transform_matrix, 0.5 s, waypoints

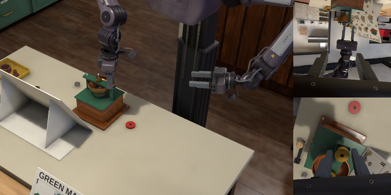R 462 -17 178, 0 0 -100, 80 60 0, 35. L 281 243 229, 48 -87 -12, 88 48 0, 53. Base. Camera 1402 938 1200, -60 -49 -63, -65 76 3
right matrix: -0.600 0.800 0.000 0.462 0.800 0.600 -0.001 -0.017 0.000 0.000 -1.000 0.178; gripper: 0.035
left matrix: -0.057 0.877 0.476 0.281 0.107 0.480 -0.871 0.243 -0.993 0.002 -0.122 0.229; gripper: 0.053
base: 0.000 0.000 0.000

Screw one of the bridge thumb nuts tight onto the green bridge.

right matrix: -0.739 0.673 -0.001 0.462 0.673 0.739 -0.002 -0.017 0.000 -0.002 -1.000 0.178; gripper: 0.014
left matrix: -0.057 0.878 0.476 0.280 0.108 0.480 -0.871 0.243 -0.992 0.002 -0.122 0.229
